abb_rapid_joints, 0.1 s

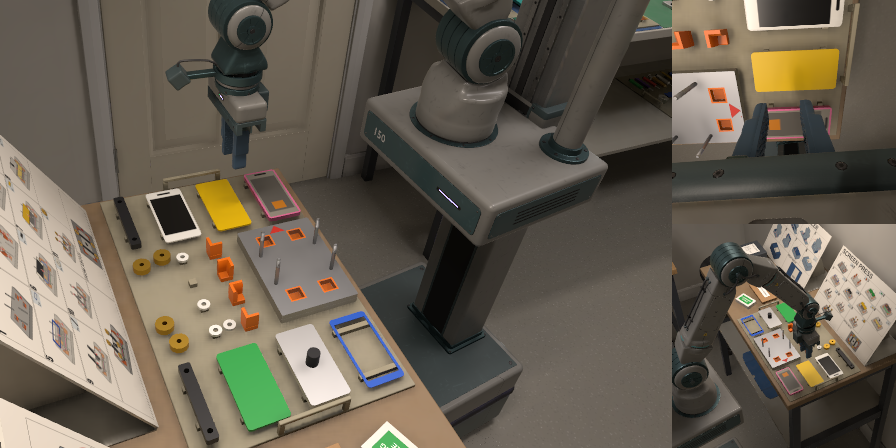R joints 11 24 5 120 -3 36 -1, 482 -50 130, 0 0 -100, -7 -100 0, 30. Torso joints 549. Base. Camera 878 689 746, -49 -57 -66, -83 54 14
MoveAbsJ [10.8,23.6,4.7,120.1,-2.8,36.2,-0.5], vmax, fine, tool0;
g_MoveTo 29.6;
Set_torso [549.2];
Set_base [0.0,0.0,0.0];

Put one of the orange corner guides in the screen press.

MoveAbsJ [5.7,30.4,4.5,115.5,-2.9,34.1,5.3], vmax, fine, tool0;
Set_base [-0.1,0.0,0.0];
